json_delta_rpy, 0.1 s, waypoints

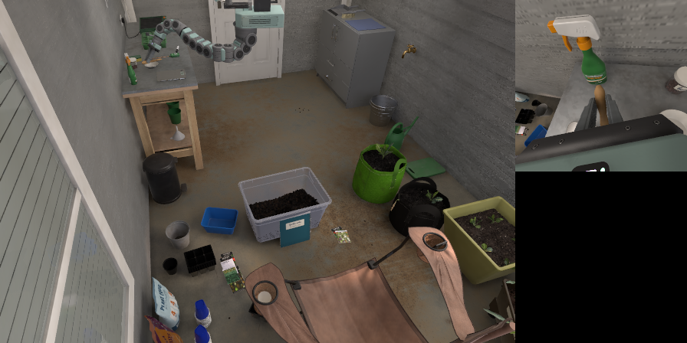R 853 -76 1013, 54 35 -77, 54 -84 0, 21. Base. Camera 185 2370 2032, -5 -75 -66, -100 7 0

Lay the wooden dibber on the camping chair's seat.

{"arm": {"position": {"x": 0.1, "y": 0.5, "z": -0.2}, "rotation": {"roll": 0.1, "pitch": 0.2, "yaw": -0.7}, "grip": 0.00}, "base": {"forward": -27.3, "left": 56.3, "turn_left": 3.1}}
